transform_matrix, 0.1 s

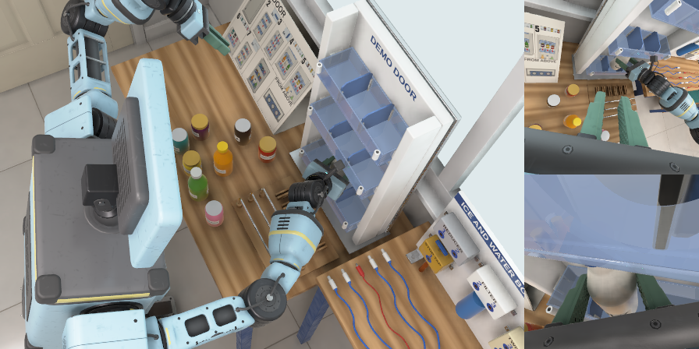R 654 188 209, 64 55 -53, 65 -76 0, 54. L 367 404 527, 64 -33 -69, -8 -92 37, 18. Base. Camera 253 -499 1712, 11 42 -90, 98 -18 4
right matrix: 0.405 0.649 0.644 0.654 0.346 -0.761 0.549 0.188 0.846 0.000 -0.533 0.209; gripper: 0.054
left matrix: 0.766 -0.078 0.638 0.367 0.184 -0.924 -0.334 0.404 0.616 0.373 -0.693 0.527; gripper: 0.018
base: 0.000 0.000 0.000

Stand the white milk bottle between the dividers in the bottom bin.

right matrix: 0.404 0.648 0.645 0.661 0.346 -0.762 0.548 0.189 0.846 0.002 -0.532 0.190; gripper: 0.044
left matrix: 0.766 -0.079 0.639 0.367 0.184 -0.924 -0.335 0.404 0.616 0.374 -0.693 0.527
